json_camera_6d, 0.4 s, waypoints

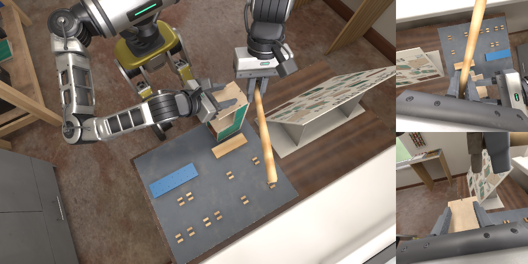R 84 -110 594, 78 -27 56, 51 80 -33, 50. L 140 -89 504, 7 63 78, -100 7 3, 12. Base. Camera 806, -6 -34 -94
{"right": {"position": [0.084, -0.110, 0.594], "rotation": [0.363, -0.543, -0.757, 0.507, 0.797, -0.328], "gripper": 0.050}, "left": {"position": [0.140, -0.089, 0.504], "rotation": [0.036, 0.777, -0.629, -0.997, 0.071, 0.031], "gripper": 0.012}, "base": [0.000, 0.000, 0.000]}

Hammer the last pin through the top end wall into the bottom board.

{"right": {"position": [0.095, -0.117, 0.602], "rotation": [0.393, -0.491, -0.778, 0.393, 0.854, -0.341], "gripper": 0.006}, "left": {"position": [0.147, -0.082, 0.561], "rotation": [0.229, 0.739, -0.633, -0.968, 0.244, -0.065], "gripper": 0.000}, "base": [0.000, 0.000, 0.000]}
